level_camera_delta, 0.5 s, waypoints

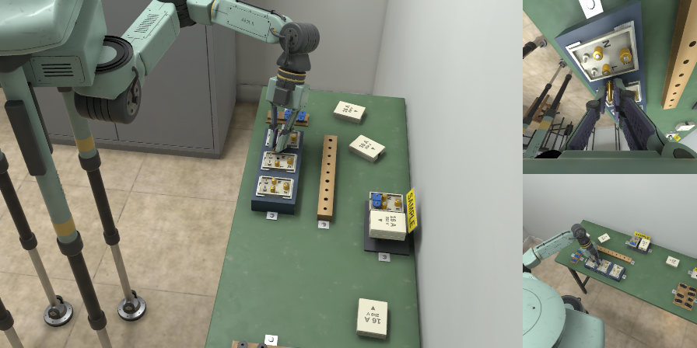R 43 926 1064, -18 91 -38, 90 -1 -44, 10. Base. Camera 993, 0 70 72, 100 -1 0

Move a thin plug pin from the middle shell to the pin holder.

R508473439512519493497 B499500500
